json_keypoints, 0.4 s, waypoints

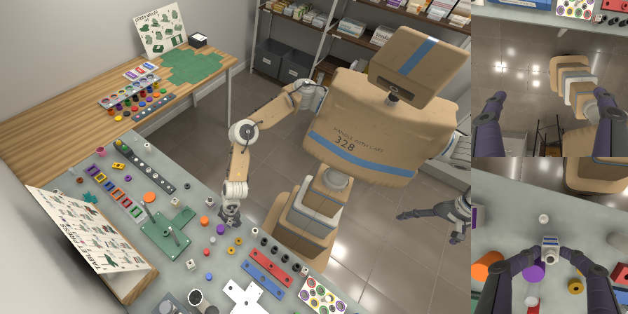R 452 -351 43, -1 0 -100, -4 100 0, 23, tips 0 -19 146, 0 21 147. L 288 244 395, 0 0 -100, 0 -100 0, 126, tips 0 75 146, 0 -74 147. Base. Camera 815 -162 1081, -54 -27 -80, -49 87 4
{"right": {"points": [452.5, -351.0, 162.8, 452.7, -372.3, 42.7, 450.9, -329.2, 42.8], "thumb": [0.0, -19.1, 146.1], "index": [0.0, 20.6, 146.5]}, "left": {"points": [288.2, 243.3, 514.9, 287.9, 170.5, 394.7, 287.9, 316.6, 395.0], "thumb": [0.0, 74.6, 146.0], "index": [0.0, -74.0, 146.6]}, "base": [0.0, 0.0, 0.000]}

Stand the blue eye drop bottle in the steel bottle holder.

{"right": {"points": [435.1, -359.6, 210.1, 434.4, -372.5, 90.0, 434.2, -346.4, 90.1], "thumb": [0.0, -9.0, 142.6], "index": [0.0, 5.3, 141.9]}, "left": {"points": [288.4, 243.2, 514.8, 288.1, 170.5, 394.6, 288.1, 316.6, 395.0]}, "base": [0.2, -0.3, 0.000]}
